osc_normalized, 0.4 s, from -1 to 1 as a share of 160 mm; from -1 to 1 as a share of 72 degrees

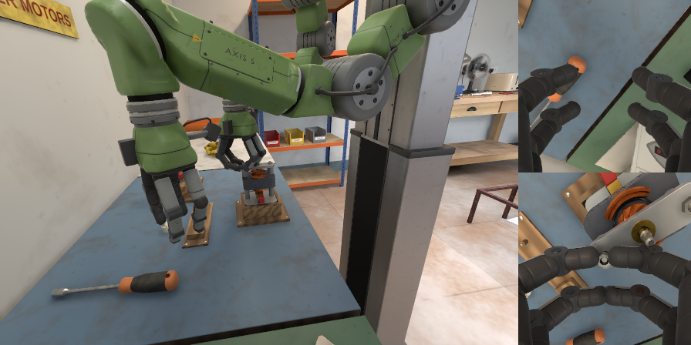R 306 28 959, 0 0 -100, -86 51 0, 5, tips 19 -11 129, 18 10 129, -18 6 128, -18 -6 128. L 412 274 981, 0 0 -100, -54 84 0, 45, tips 18 30 146, 18 -31 147, -18 -30 146, -18 30 147. Base. Camera 311 593 1174, -8 -93 -37, -99 11 -6

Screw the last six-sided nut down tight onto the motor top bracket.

[0.045, -0.073, 0.000, -0.001, -0.003, -0.662, 1.00, 0.001, -0.014, 0.016, 0.000, 0.028, 0.021, 0.000, 0.031, 0.022, 0.000, -0.030, 0.022, -0.003, -0.001, 0.002, 0.000, 0.000, 0.000, 0.29, 0.000, 0.000, 0.000, 0.000, 0.000, 0.000, 0.000, 0.000, 0.000, 0.000, 0.000, 0.000, 0.000, 0.000, 0.000]
